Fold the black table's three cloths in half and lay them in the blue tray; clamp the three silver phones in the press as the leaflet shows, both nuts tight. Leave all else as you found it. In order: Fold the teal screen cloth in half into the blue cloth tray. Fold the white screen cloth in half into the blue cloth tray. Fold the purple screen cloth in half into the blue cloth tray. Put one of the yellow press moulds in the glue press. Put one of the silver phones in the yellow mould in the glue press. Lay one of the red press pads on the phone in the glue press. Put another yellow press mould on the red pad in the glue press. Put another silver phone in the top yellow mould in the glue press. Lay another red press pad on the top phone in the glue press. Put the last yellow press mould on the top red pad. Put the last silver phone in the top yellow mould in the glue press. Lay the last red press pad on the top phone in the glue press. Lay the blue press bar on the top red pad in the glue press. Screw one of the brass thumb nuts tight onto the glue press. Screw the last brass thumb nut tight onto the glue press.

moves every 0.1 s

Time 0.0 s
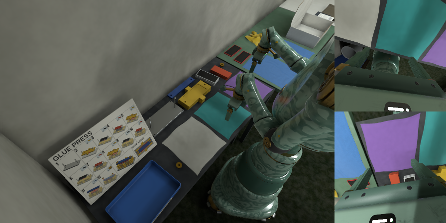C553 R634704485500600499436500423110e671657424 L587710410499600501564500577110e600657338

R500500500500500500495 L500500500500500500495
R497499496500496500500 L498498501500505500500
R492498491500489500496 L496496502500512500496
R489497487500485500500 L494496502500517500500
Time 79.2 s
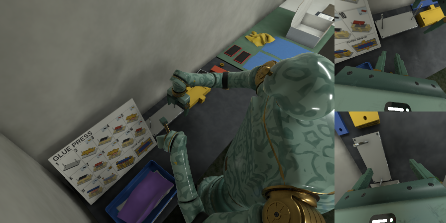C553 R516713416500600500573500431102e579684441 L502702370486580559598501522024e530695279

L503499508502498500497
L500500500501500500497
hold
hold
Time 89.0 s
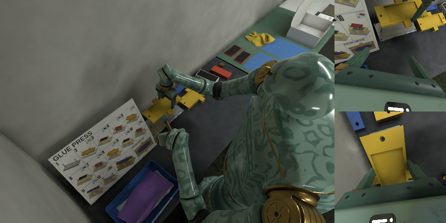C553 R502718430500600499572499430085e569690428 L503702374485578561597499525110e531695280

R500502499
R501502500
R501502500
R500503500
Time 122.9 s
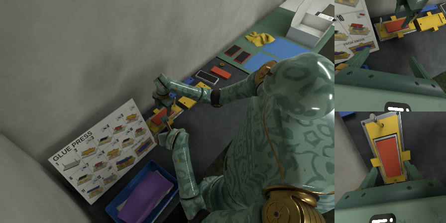C553 R497727425500600500572500430075e566693419 L503702374485578561597499525110e530695280

R501498500500500500503
R503488503
R506478507500500500503
R511478511
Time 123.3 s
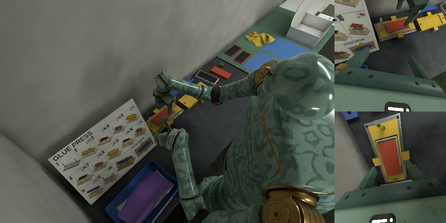C553 R498722426499600500572501430080e566691423 L503702374485578561597499525110e530695280

R516482515
R520485518
R524489522500500499505
R528493526
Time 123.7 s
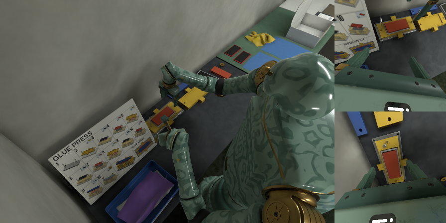C553 R505716433499600500572501430085e573688434 L503702374485578561597499525110e530695280

R531496528500500500503e530495521
R533498530
R535501532
R536504532
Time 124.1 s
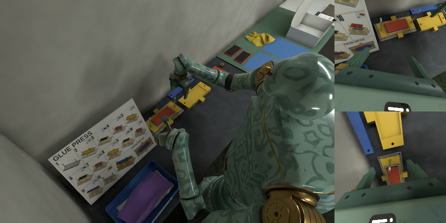C553 R521714447499600500572501430088e588687441 L503702374485578561597499525110e530695280

R537507532500500499505
R537509532
R536512531500500499503
R534515529
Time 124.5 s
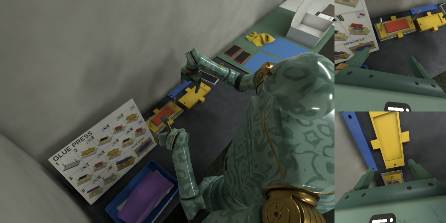C553 R538718461499600500572500431096e602689440 L503702374485578561597499525110e530695280

R531517526
R527520523e512512484
R523524519501500499505e503515479
R517527513e497516476
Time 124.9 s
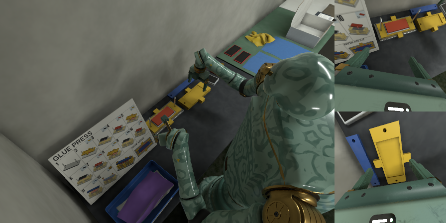C553 R550727472499600500572500431101e607694434 L503701374485578561597499525110e530695280

R511528507e491516475
R505518503e492511484
R501507500
R500501499500500500500
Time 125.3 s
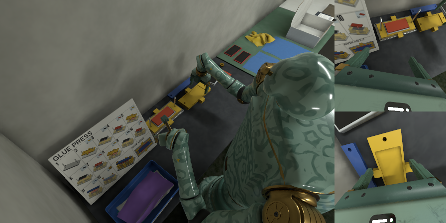C553 R553734474500600500572500431101e605698427 L503702374485578561597499525110e531695280

R500500499
R500501499
R500505499
R500509500
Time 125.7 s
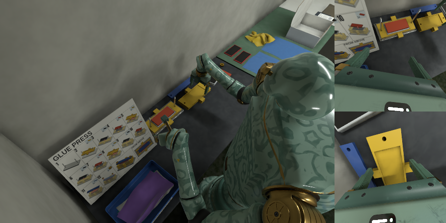C553 R553736473500600500572500431101e604698426 L503702374485578561597499525110e530695280

R500512500e491506489
R499513499500501500500e487508485
R499512499
R500510499
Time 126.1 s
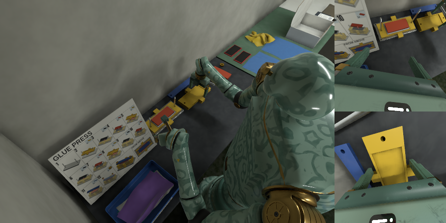C553 R552741473500600499571500430101e600701422 L503702374485578561597499525110e530695280

R500506500
hold
hold
R500499499500500500465
